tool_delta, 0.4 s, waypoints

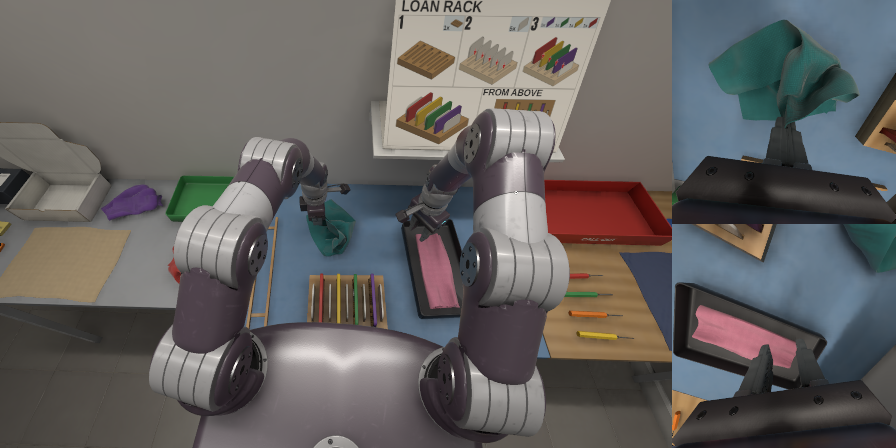R 240 732 445, 0 100 1, -58 -1 81, 34. L -59 790 520, 0 100 2, 9 2 -100, 2. Base. Head 5 57. Camera 1676, 0 84 54, 100 0 0

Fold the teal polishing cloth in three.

R500500500 L461477479503501497498 B500500500 E501500
